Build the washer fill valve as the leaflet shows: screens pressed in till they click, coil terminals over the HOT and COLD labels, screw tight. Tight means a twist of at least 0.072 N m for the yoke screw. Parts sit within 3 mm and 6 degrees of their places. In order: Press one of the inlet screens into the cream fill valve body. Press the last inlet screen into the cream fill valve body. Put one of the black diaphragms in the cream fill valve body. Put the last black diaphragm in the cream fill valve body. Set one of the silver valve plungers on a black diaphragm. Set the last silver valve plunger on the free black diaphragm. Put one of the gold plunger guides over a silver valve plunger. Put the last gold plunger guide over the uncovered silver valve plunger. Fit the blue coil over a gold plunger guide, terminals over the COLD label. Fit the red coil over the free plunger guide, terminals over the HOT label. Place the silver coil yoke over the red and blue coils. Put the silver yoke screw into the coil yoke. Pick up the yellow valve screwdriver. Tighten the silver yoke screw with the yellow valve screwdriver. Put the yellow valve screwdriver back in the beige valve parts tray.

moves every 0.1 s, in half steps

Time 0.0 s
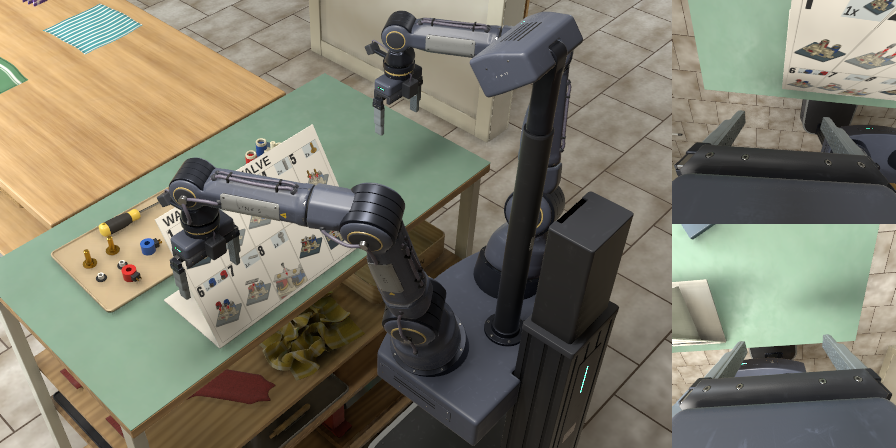C543 R527797654500600500569500572110e602738631 L433795530500600500570500572110e508737507

R503498500 L503498500
R503496500 L503494500
R503486500e500486500 L503486500e500486500
R501472498e500472500 L503474500e500472500
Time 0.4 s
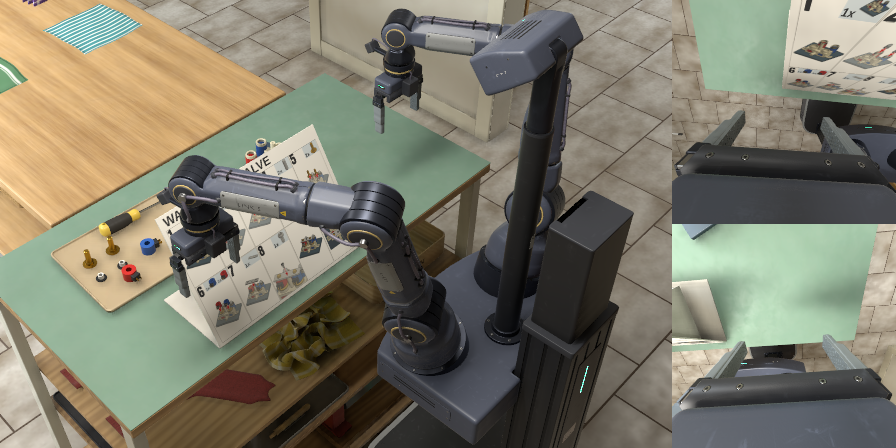C543 R527795654500600500569500572110e602737631 L433793530500600500570500572110e508736507

R501460498e500460500 L501460498e500460500
R503452500e500458500 L501452498e499458502
R503446500e500458500 L503446500e499458502
R503452500e500460500 L502450501e500460500
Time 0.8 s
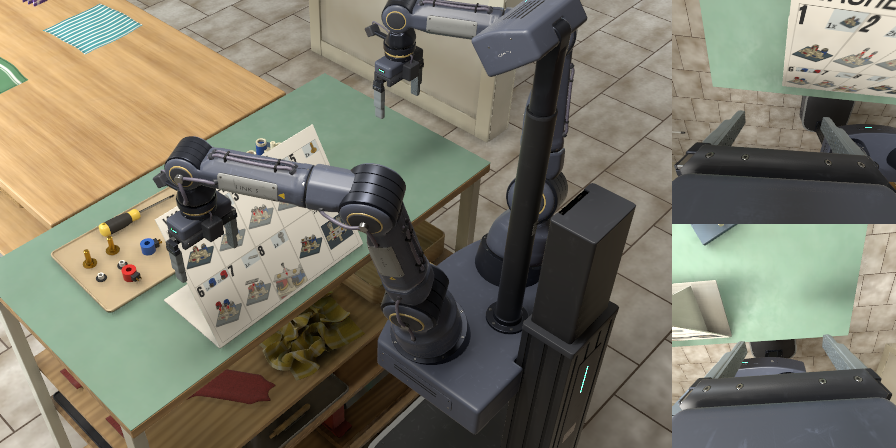C543 R527785654500600500569500572110e602728631 L433783530500600500570500572110e508728507

R503458500e500460500 L503456500e498460499
R503458500e500458500 L503458500e500458500
R501458498e500458500 L503458500e500458500
R501458498e500458500 L503458500e500458500
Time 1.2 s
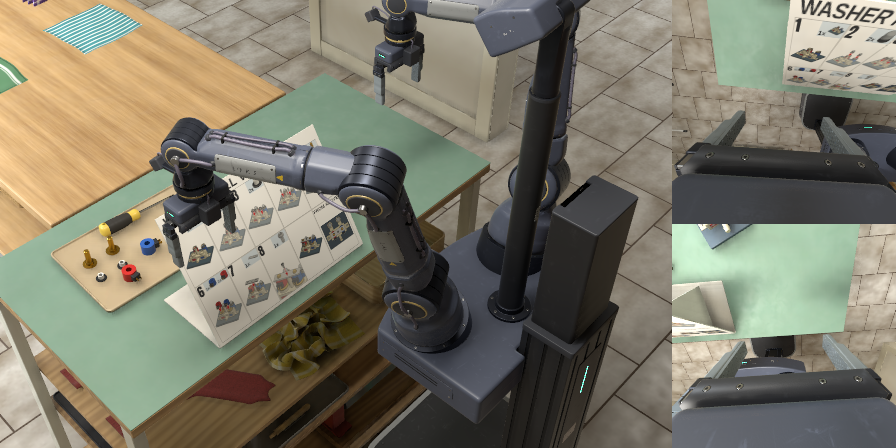C543 R527776654500600500569500572110e602719631 L433774530500600500570500572110e508718507

R503460500e500460500 L502460497e500460500
R503460500e500460500 L503460500e500460500
R503458500e500460500 L503458500e500460500
R503460500e500460500 L503458500e500460500
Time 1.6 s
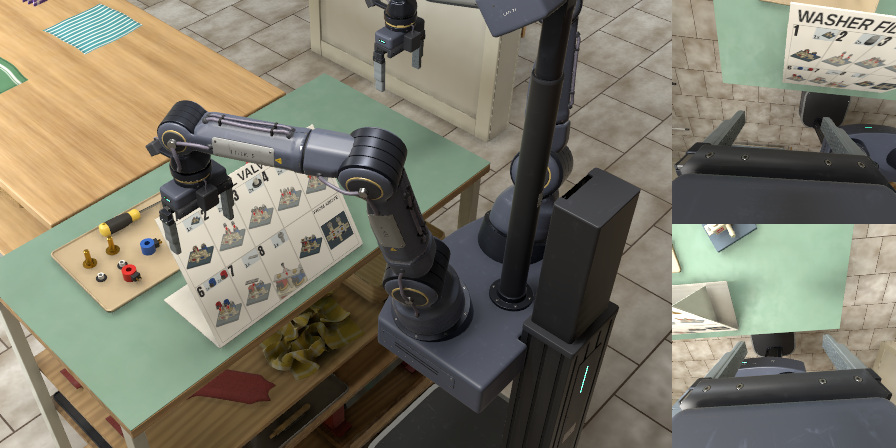C543 R527767654500600500569500572110e602710631 L433765530500600500569500572110e508710507

R503460500e500458500 L503458500e500458500
R503460500e499458502 L503460500e500458500
R503466500e499458502 L501466498e500458500
R503478500e499468502 L503476500e500468500
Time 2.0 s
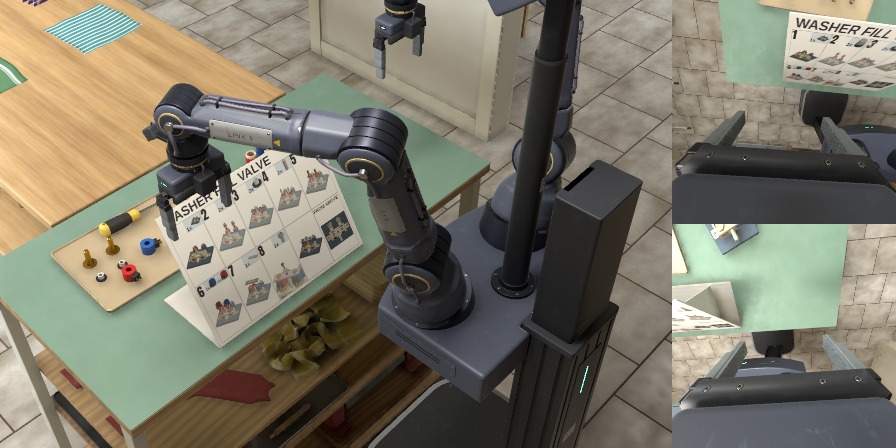C543 R527760654500600500569500572110e602701631 L433758530500600500569500572110e508701507

Re500484500 L503488500e500484500
hold
hold
R501496498
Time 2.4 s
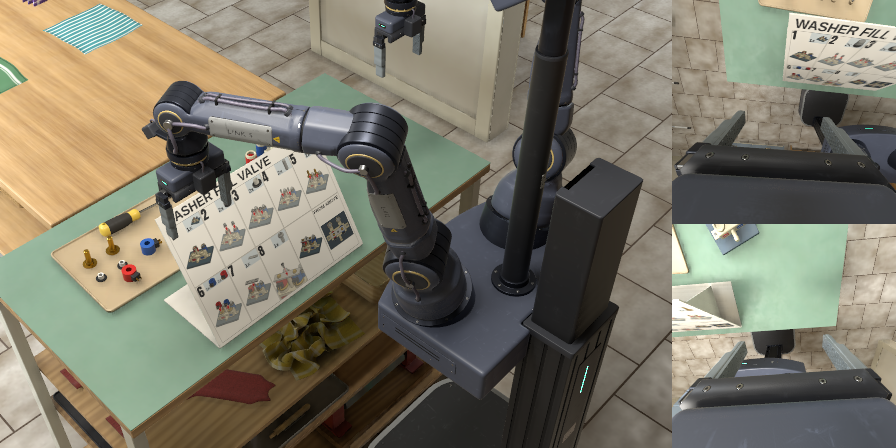C543 R527759654500600500569500572110e602699631 L433757530500600500569500572110e508699507

hold
hold
B499501496
B497504489
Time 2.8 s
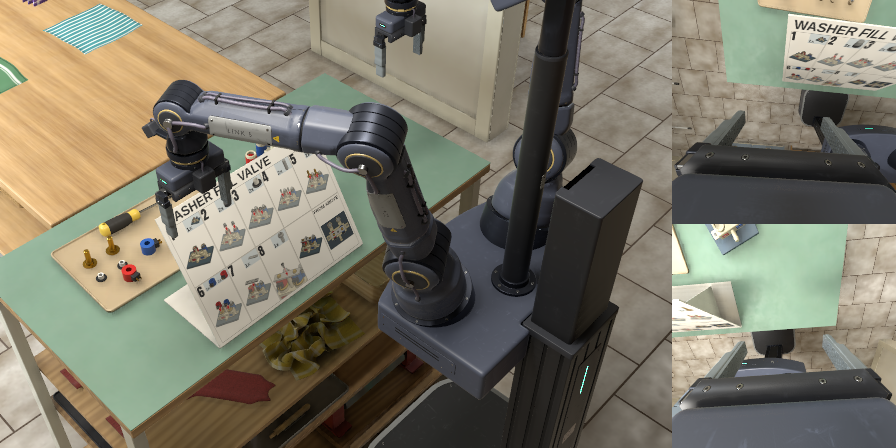C543 R528759654500600500570500571110e602699630 L433757531500600500570500571110e508699507

B495507481
B494509474
B492512467
B491515460
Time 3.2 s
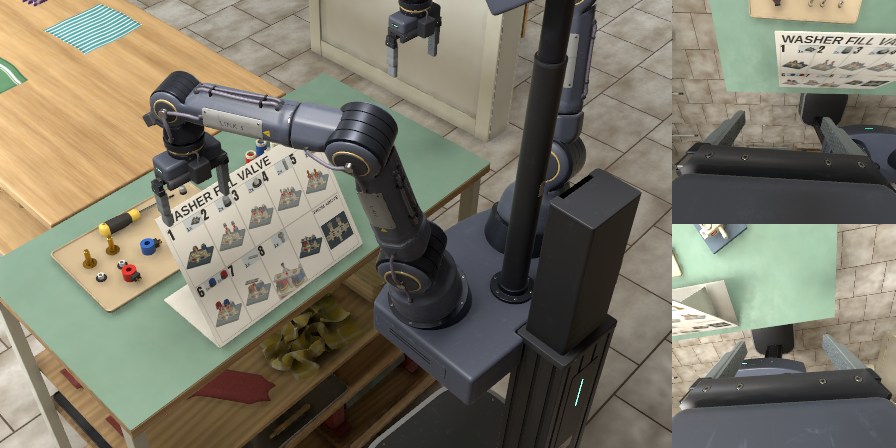C543 R535759652500600500576500565110e607699623 L431757538500600500576500565110e504699508

B489517453
B488519445
B487521440
B485524436
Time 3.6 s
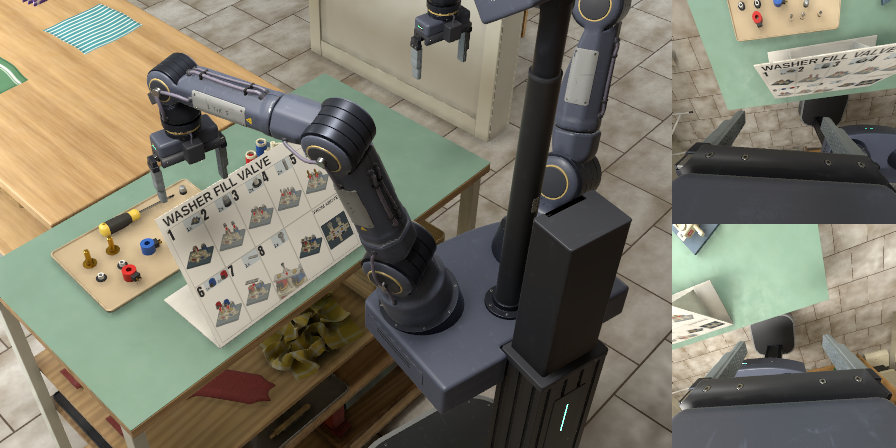C543 R550759648500600500586500551110e616699608 L427757552500600500586500551110e495699511

B484526431
B484527426
B483527424
B482529421
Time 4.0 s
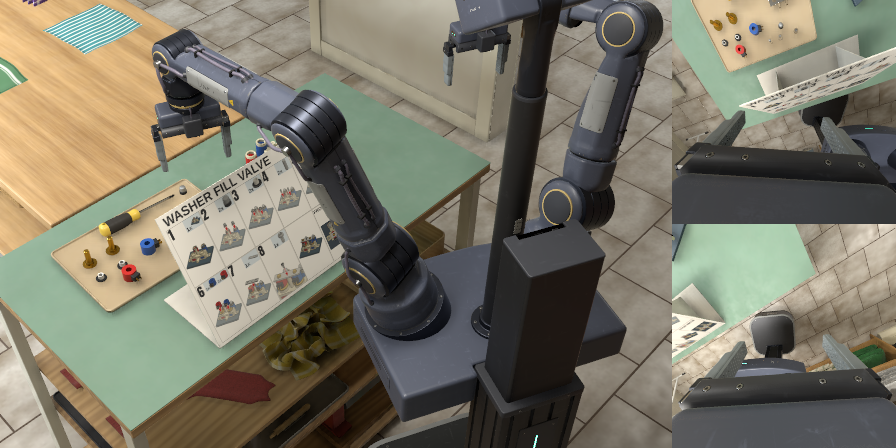C543 R568759637500600500595500531110e623699585 L427757572500600500595500531110e484699516

B482530417
B482530417
B482530418
B482530418
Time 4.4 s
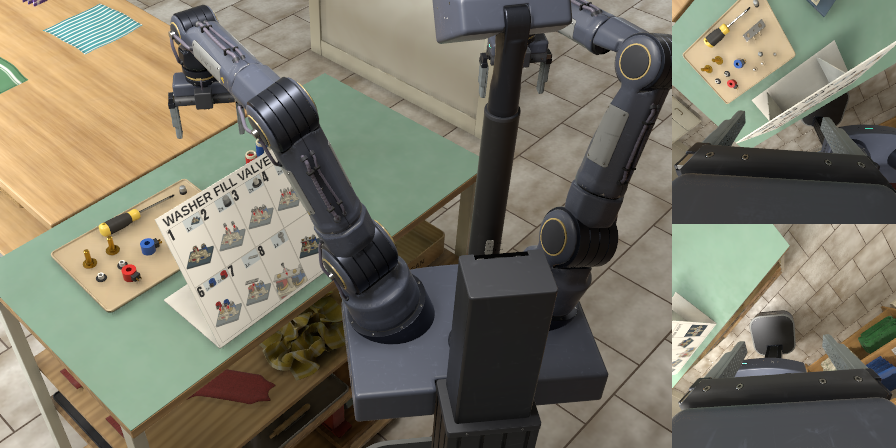C543 R583759624500600500600500509110e625699558 L431757591500600500600500509110e474699525

B482531417
B482530419
B483529421
B484527426
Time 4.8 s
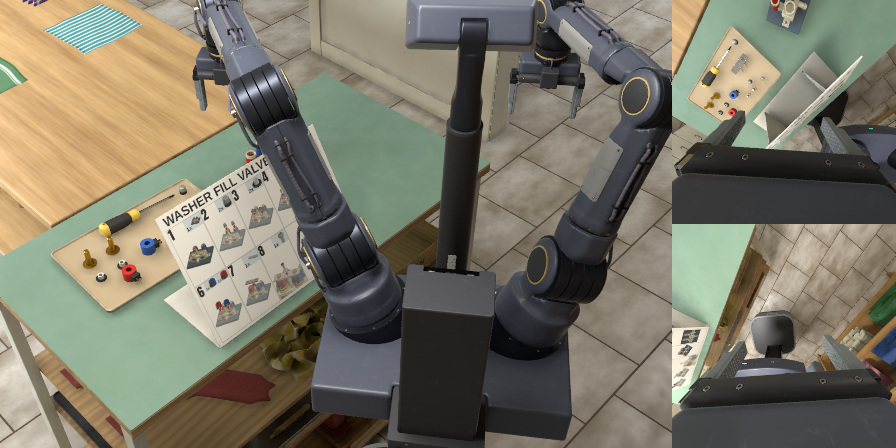C543 R597759603500600500598500482110e620699531 L442757613500600500598500482110e466699537

B484526429
B485524434
B486522438
B488520444
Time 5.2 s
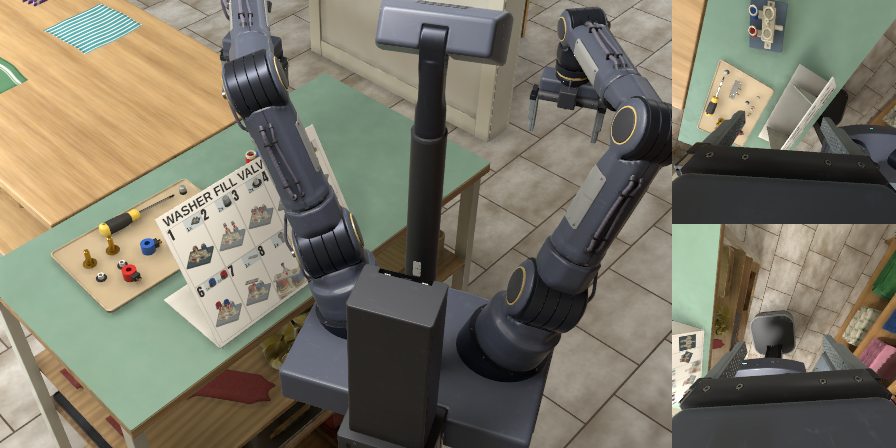C543 R603759586500600500593500463110e612699510 L453757626500600500593500463110e461699547

B489518451
B490516457
B491513464
B493509472
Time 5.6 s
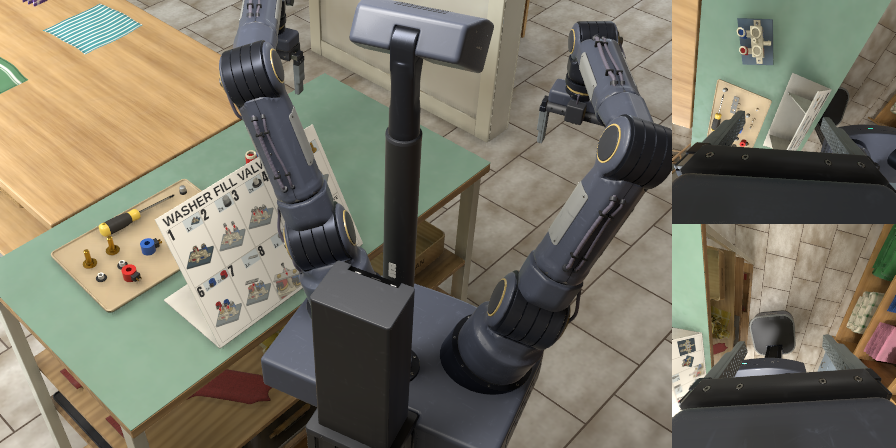C543 R605759576500600500588500452110e604699498 L461757633500600500588500452110e460699554

B495507479
B497505487
hold
hold
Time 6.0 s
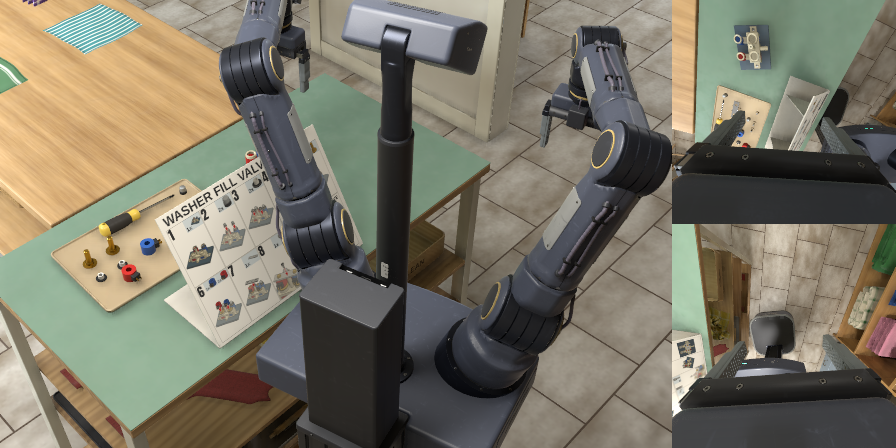C543 R606759573500600500586500449110e601699494 L463757635500600500586500449110e459699557

hold
hold
hold
L482506491502492501460
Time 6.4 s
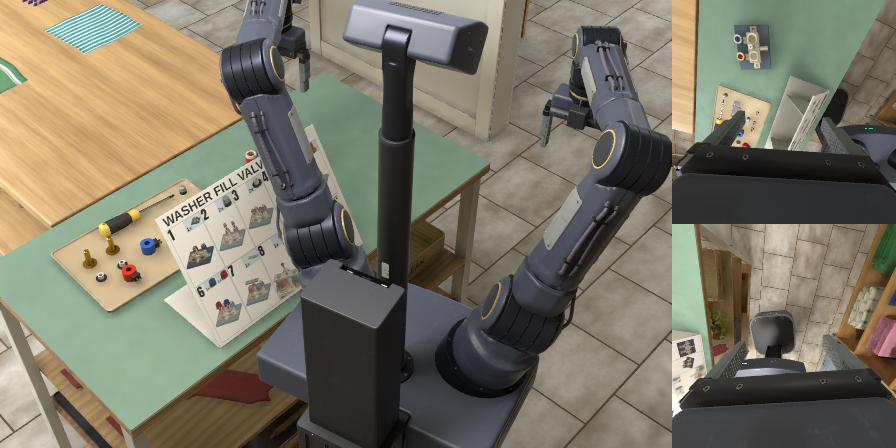C543 R606759573500600500586500449110e601699494 L463757635500600500586500450110e459699557

L465514484503480502460
L447522478503472502460
L433528473505466504500
L428530472508462503460
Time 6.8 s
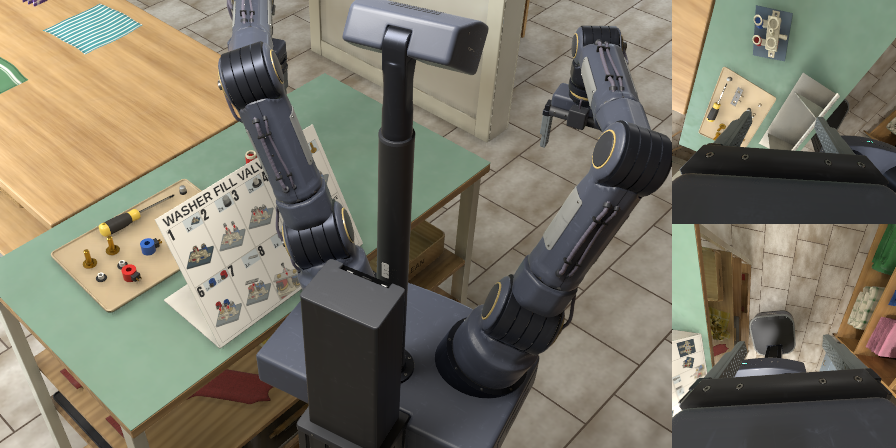C543 R606759573500600500586500449110e601699494 L451763630497600503595503470084e459698552

L430528471508462503460
L430528471506462502460
L428530472506462502465
L427530471508462503500
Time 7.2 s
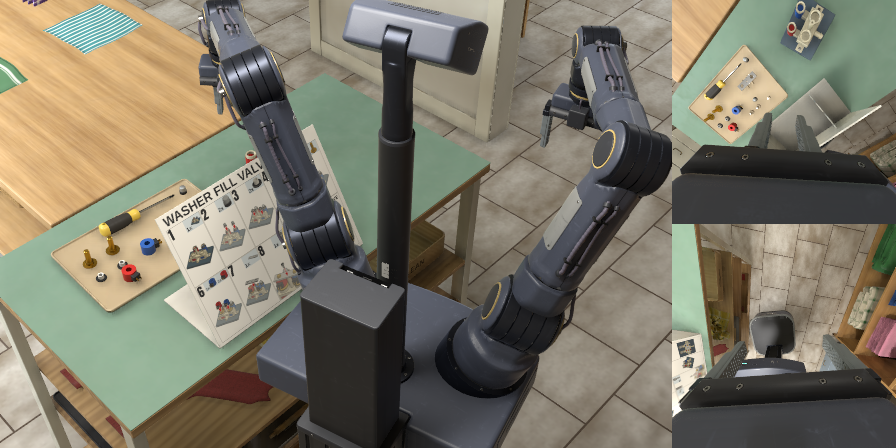C543 R606759573500600500586500449110e601699495 L435769625495600507600506499028e460697547

L430528471508464503500
L428528472506462502500
L428530472507462500500
L428530472509462501500
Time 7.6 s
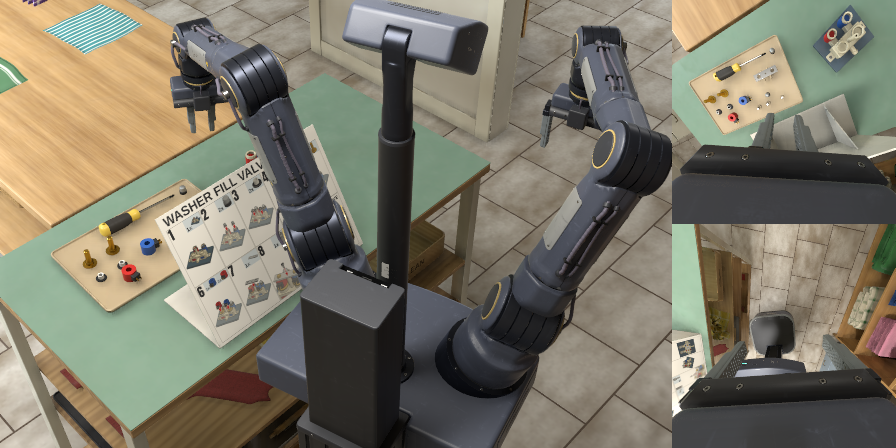C543 R606759573500600500586500449110e601699495 L419776619491599510596505528028e461697547

L430528471509462501500
L430528471509464501500
L427530471510464500500
L433528473508466499500
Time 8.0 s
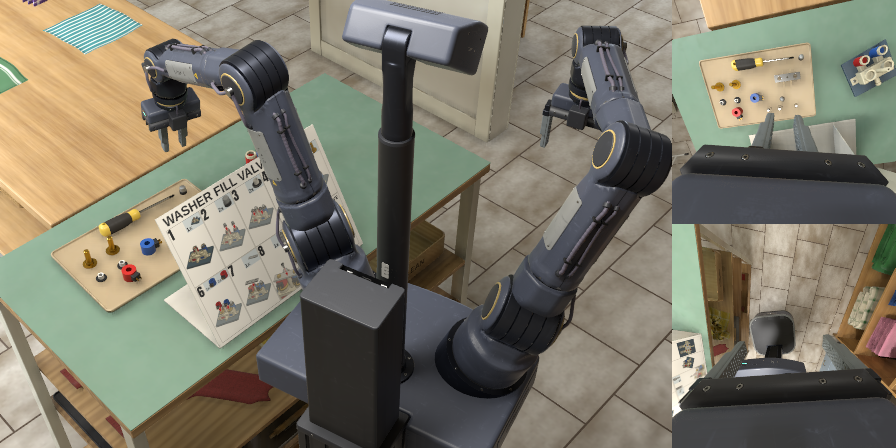C543 R606759573500600500586500449110e601699495 L406782614489598513586503550028e461697551

L439524475508468499500
L456518483507476500500
L472510487504484501500
L488504493
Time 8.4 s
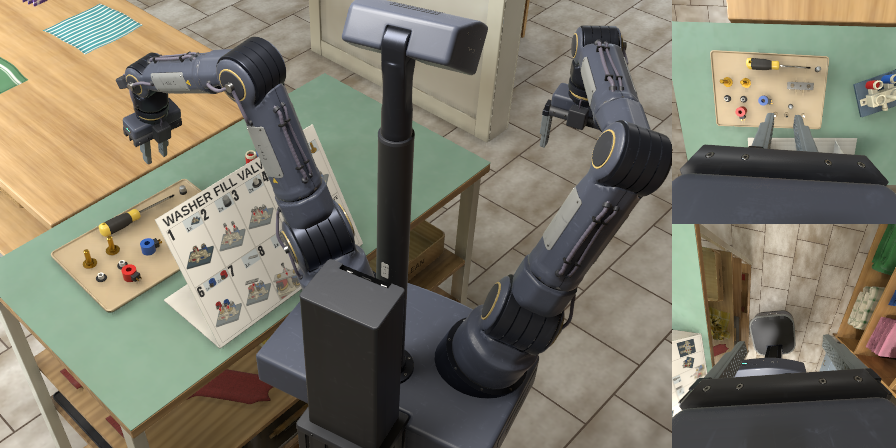C543 R606759573500600500586500449110e601699495 L395787610487598515575500566028e459698555

hold
L500498497
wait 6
L501496496
hold
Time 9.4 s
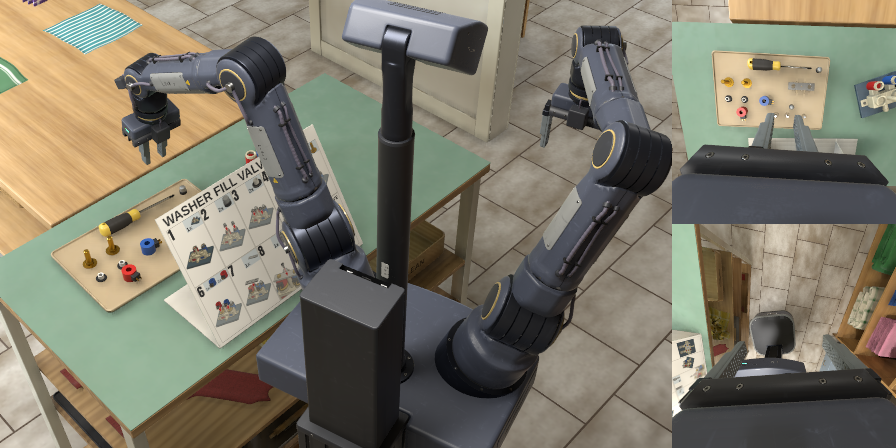C543 R606759573500600500586500449110e601699495 L395786610486598515575500566028e459699556

hold
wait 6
L501516513500492497500
L503534530499482494500
L503554550499474492500
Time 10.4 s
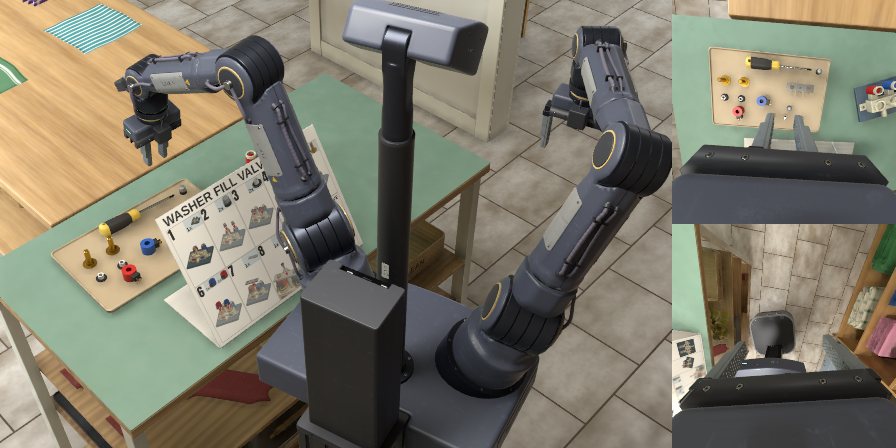C543 R606759573500600500586500449110e601699495 L395789612487598515572499569028e458700560

L504564562497470490500
L505570568495466489500
L503570567495466489500
L503568564497466490500
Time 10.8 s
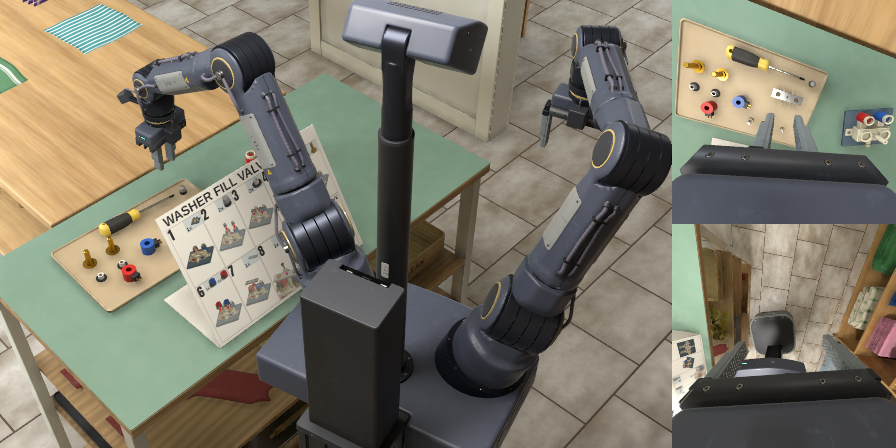C543 R606759573500600500586500449110e601699495 L396805628492599508552497585028e452709577

L504570565496464492500
L506570566494464491500
L504570565494466491500
L503568557495470494500
